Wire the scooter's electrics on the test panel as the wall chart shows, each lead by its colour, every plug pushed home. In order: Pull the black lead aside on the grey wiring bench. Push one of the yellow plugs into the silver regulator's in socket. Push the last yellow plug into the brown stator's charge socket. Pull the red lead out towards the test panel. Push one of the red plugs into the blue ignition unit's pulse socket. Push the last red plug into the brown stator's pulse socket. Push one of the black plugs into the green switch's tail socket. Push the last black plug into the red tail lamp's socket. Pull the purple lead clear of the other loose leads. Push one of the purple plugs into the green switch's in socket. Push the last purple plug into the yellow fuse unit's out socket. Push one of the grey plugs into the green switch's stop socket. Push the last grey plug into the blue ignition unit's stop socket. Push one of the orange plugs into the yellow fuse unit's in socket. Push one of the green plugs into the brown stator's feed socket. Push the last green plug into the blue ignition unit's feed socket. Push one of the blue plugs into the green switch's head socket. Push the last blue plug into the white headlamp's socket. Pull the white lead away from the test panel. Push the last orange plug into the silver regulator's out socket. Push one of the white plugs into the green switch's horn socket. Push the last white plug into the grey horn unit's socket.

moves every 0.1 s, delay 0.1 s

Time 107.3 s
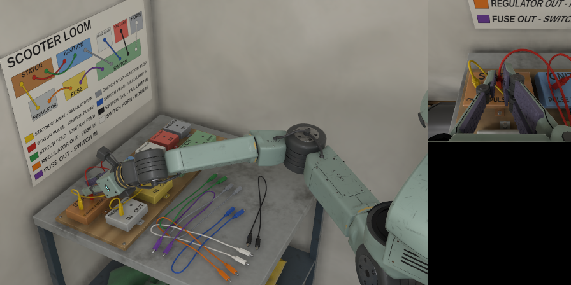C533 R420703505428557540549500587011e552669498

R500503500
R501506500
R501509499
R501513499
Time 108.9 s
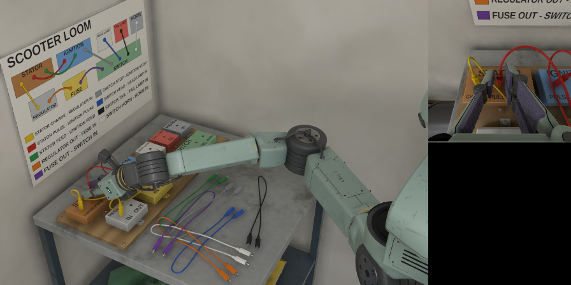C533 R420704504429558540548500588017e553670499

hold
hold
R509489495
R519477489499501500500
R524464487496505498500
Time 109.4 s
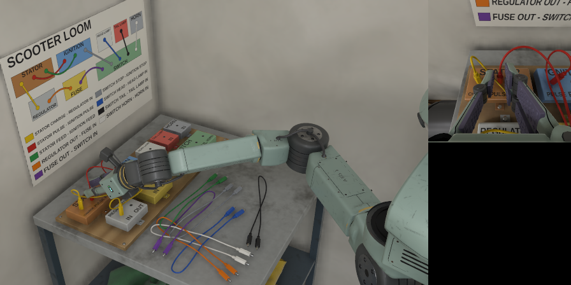C533 R423701503429558540549500587017e554669499

R525459486492510496500
R530462485489513494500
R538469485487514493500
R545482486486515493500e515478498
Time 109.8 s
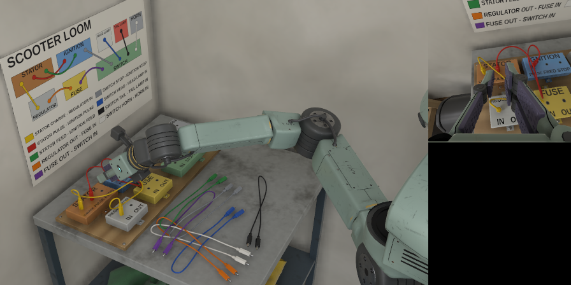C533 R436685497439567542561507579017e558658498

R550493487486517493500
R554501486485518492500
R553506487485518492500
R552510488485518492500
